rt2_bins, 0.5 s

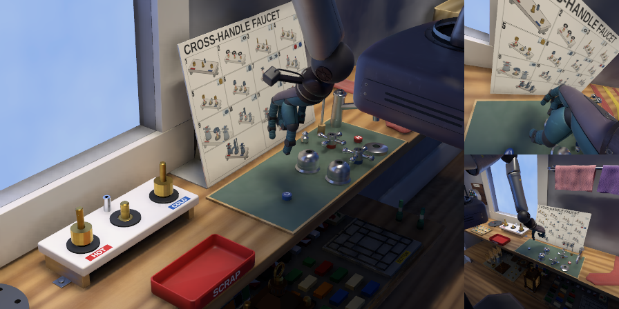R 475 -72 102, 5 12 -99, 92 -39 0, 36, tips 15 11 124, 15 82 125, 6 44 74, -10 40 66, -21 39 60. Base. Camera -370 872 734, 64 -61 -47, -69 -73 1

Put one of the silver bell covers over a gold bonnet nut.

0 124 74 107 130 127 130 157 128 128 128 128 128 128 128 128 128 128 128 128 128 128 128 128 128 128
